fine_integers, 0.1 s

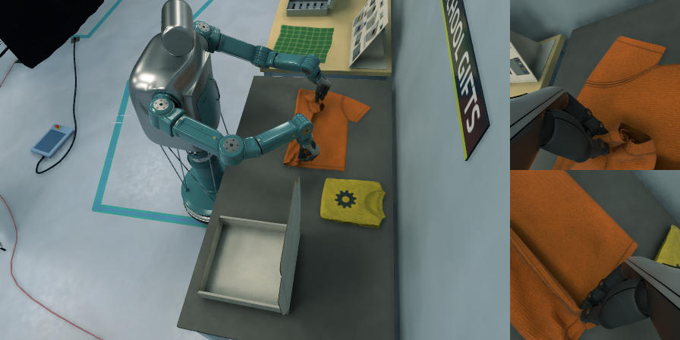R 584 -153 46, -50 0 -87, 87 1 -50, 0, tips 15 40 125, 22 51 126, 6 50 126. L 621 184 62, -20 -22 -96, -64 -71 29, 0, tips 14 -37 125, 23 -50 126, 4 -50 126. Base. Camera 724 -1012 1230, -23 53 -82, 97 21 -13
58402,-15275,4620,-19218,-19381,5135,0,1498,3979,12528,2210,5054,12570,620,4954,12574,62070,18403,6179,26665,-10343,-1536,0,1351,-3690,12534,2318,-5010,12556,376,-5010,12592,0,0,0

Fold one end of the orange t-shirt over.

57627,-15255,5606,-19328,-19489,4989,0,1910,7531,10760,1820,2808,11413,483,3706,11860,60779,18189,8065,26785,-10921,-1510,0,1685,-5546,11863,2036,-3911,12089,440,-4410,12288,0,4,0
